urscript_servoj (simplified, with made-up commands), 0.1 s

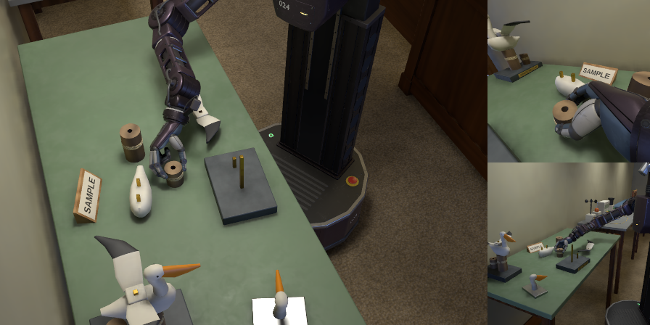R joints 54 27 -69 91 17 -50 112, 615 7 839, 29 66 -69, 91 -41 0, 34, tips 13 17 104, 20 63 105, 5 64 105, -8 34 52, -17 33 47. Torso joints 613. Base. Camera 1177 663 1875, -51 -40 -76, -62 79 0
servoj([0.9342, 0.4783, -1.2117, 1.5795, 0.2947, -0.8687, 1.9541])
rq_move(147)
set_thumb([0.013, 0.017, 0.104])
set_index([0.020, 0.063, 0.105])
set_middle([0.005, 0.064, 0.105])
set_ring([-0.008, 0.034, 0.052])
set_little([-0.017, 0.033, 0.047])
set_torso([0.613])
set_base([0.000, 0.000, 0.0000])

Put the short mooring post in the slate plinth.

servoj([0.9357, 0.4779, -1.2109, 1.5839, 0.2956, -0.8739, 1.9542])
rq_move(193)
set_thumb([0.015, 0.044, 0.096])
set_index([0.019, 0.050, 0.102])
set_middle([0.005, 0.050, 0.101])
set_ring([-0.008, 0.034, 0.050])
set_little([-0.017, 0.033, 0.045])
set_base([0.000, 0.000, 0.0001])
